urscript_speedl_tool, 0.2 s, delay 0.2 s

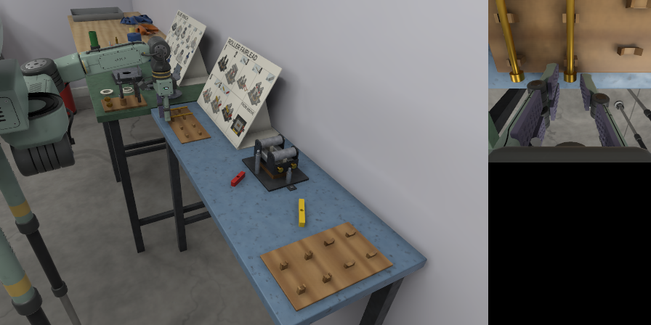R -278 565 1142, 0 100 0, 44 0 -90, 26. Base. Camera 603, 2 56 83, 100 -3 0

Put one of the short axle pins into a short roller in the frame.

speedl(in_tool([-0.001, 0.001, 0.003, 0.00, 0.00, 0.00]), a=5)
rq_move(241)
set_base([0.000, 0.000, 0.00])
